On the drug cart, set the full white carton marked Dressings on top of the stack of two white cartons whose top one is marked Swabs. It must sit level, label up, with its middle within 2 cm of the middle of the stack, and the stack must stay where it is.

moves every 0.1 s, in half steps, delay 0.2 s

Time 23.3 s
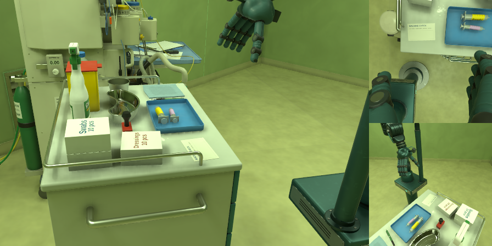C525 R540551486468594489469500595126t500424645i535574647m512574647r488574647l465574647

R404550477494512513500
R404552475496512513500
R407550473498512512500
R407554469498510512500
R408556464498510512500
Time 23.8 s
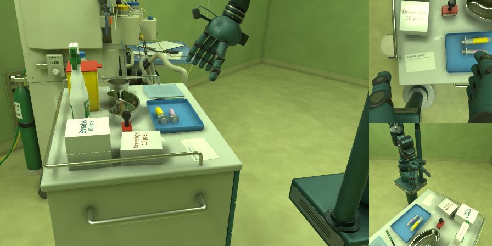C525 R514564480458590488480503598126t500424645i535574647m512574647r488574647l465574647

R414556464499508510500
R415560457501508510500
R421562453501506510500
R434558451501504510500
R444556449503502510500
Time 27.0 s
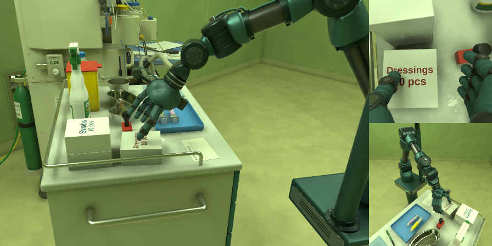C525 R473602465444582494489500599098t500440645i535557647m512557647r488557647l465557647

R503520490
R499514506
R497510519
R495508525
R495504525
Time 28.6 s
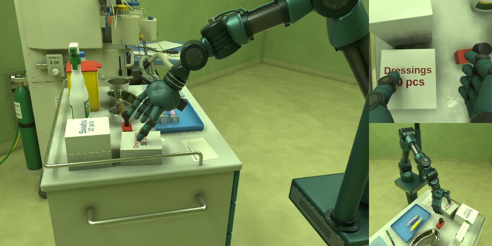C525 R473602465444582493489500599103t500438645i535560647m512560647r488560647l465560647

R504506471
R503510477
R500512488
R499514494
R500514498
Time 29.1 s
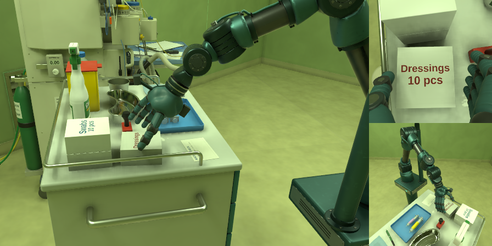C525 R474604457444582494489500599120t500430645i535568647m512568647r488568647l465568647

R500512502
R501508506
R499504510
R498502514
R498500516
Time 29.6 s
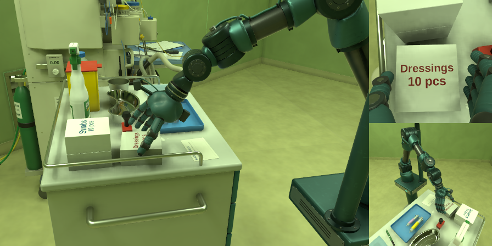C525 R474607457444582494489500599121t500429645i535568647m512568647r488568647l465568647

R498500516t500501500
R498500512
hold
hold
hold
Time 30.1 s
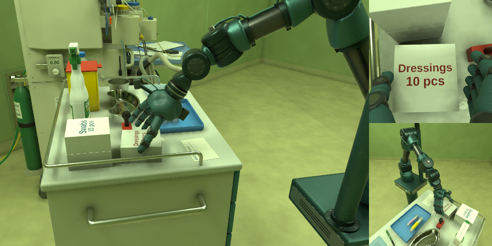C525 R474607460444582493489500599120t500429644i535568647m512568647r488568647l465568647

R505504493
R506510487
R507518489
R503520495
R500512500
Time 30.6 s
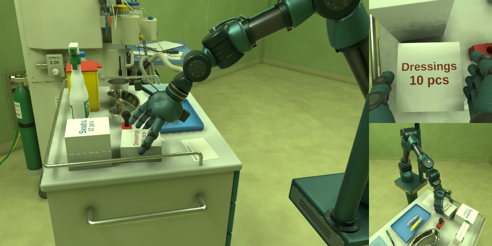C525 R474608459444582493489500599120t500430645i535568647m512568647r488568647l465568647

hold
R500502502
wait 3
Rt500503500i500497500m500497500r500497500l500497500
R500502500t500507500i500494500m500494500r500494500l500494500
Rt500510500i500491500m500491500r500491500l500491500
Rt500504501i500501500m500501500r500501500l500501500
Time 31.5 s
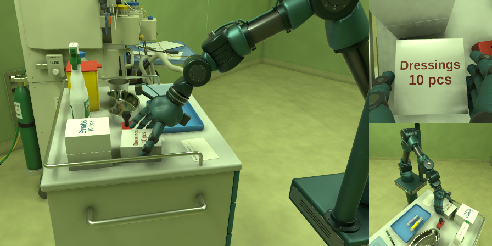C525 R475611459444582494489500599117t500431645i535566647m512566647r488566647l465566647

Rt500504501i500500501m500500501r500500501l500500501
Rt500498500i500498500m500498500r500498500l500498500
Rt500502499i500497499m500497499r500497499l500497499
Rt500503499i500497499m500497499r500497499l500497499
Ri500497499m500497499r500497499l500497499
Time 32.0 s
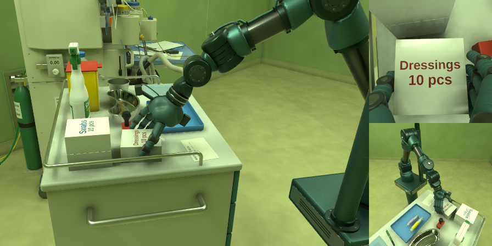C525 R475611459444582494489500599106t500437645i535561647m512561647r488561647l465561647

R500498500t500499500i500499500m500499500r500499500l500499500
R500490500t500505502i500498501m500498501r500498501l500498501
R500476500t500512502i500497501m500497501r500497501l500497501
R500458500t500514502i500496501m500495501r500495501l500495501
R500442500t500513501i500494501m500493501r500493501l500493501
R500424500
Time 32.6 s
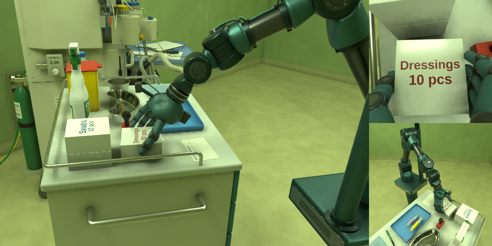C525 R475608459444582494489500599101t500440645i535558647m512559647r488559647l465559647

R500412498m500493501
R498404498
R492412497i500495500
R479432495
R470458490
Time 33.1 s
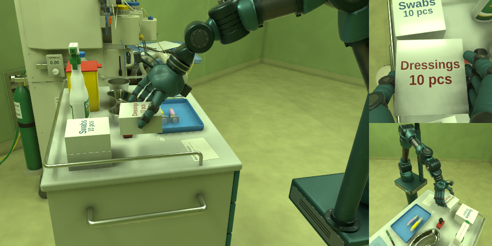C525 R474586459444582494489500599100t500440645i535557647m512558647r488558647l465558647

R477480493
hold
hold
hold
R473498492500496502500
R443498484500494502500
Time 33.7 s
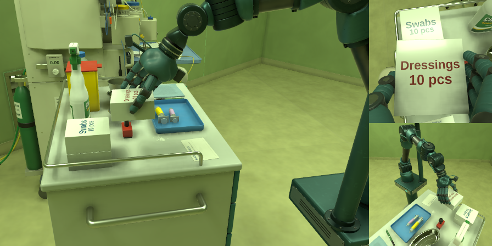C525 R470579457444583494489500599100t500440645i535557647m512558647r488558647l465558647

R418500477500490500500
R407496473500488500500
R407502473500488500500
R422508477500490500500
R441522484
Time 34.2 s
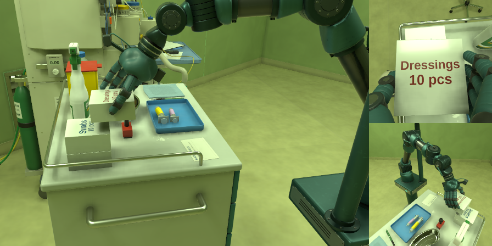C525 R455578453444582490482500598100t500440645i535557647m512558647r488558647l465558647

R462532489498498502500
R481534495
R494526499
R500514500
R500506500
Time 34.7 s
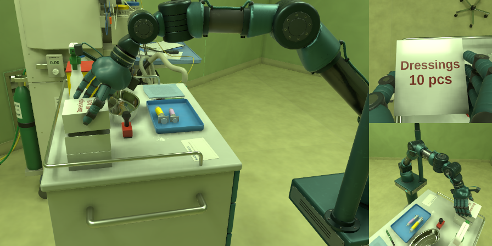C525 R441584449445582487477500597100t500440645i535557647m512558647r488558647l465558647

hold
hold
R500502500t500509501i500496501m500495500r500495500l500495500
R500504500t500503500i500499500m500498500r500498500l500498500
Rt500499500i500501500m500501500r500501500l500501500
hold
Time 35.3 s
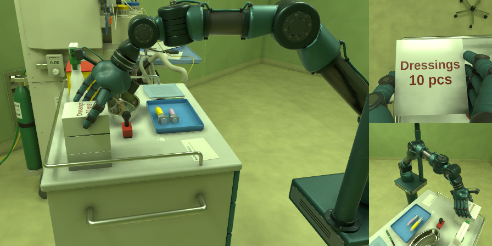C525 R441586449444582487477500597100t500440645i535557647m512558647r488558647l465558647

Ri500501500m500501500r500501500l500501500
Rt500500501i500501500m500501500r500501500l500501500
Rt500498500i500503500m500503500r500503500l500503500
R500498500t500493500i500508500m500507500r500507500l500507500
R506484501t500489499i500511500m500510500r500510500l500509500
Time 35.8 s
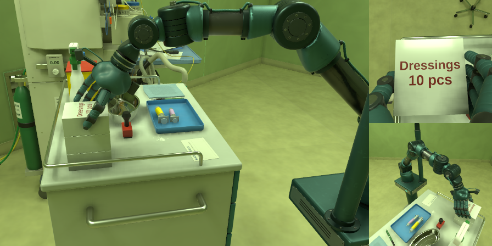C525 R441586449444582487477500597104t500437645i535559646m512560647r488560647l465560647

R515466504t500490500i500512500m500507501r500507501l500510500
R527442506t500491500m500506500r500506500
R535428507t500495500m500504500r500504500l500504500
R542420510
R546426512
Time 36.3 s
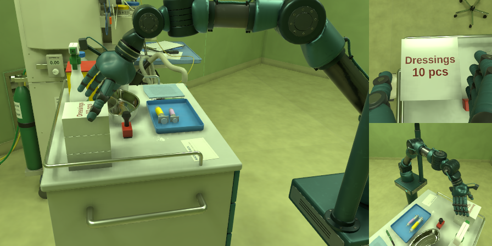C525 R445578450444582487478500597126t500425645i535574646m512572647r488572647l465573647

R544438510
R535456507
R521474505
hold
hold
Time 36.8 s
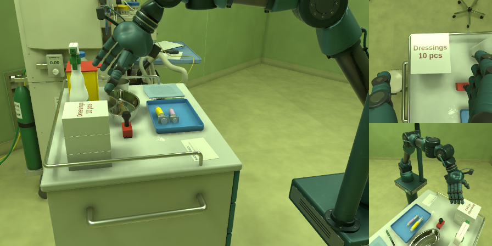C525 R455562452444582487478500597126t500424644i535574646m512574647r488574647l465574647

hold
hold
hold
hold
hold
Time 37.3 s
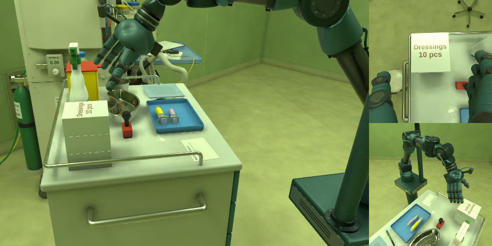C525 R455561452444582487478500597126t500424644i535574647m512574647r488574647l465574647

hold
hold
hold
hold
hold
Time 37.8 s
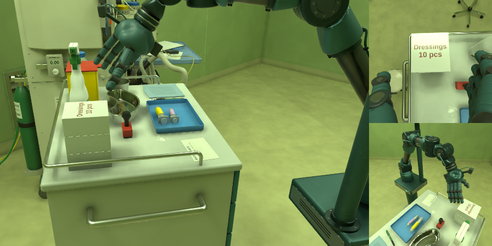C525 R455561452444582487478500597126t500424644i535574647m512574647r488574647l465574647

done
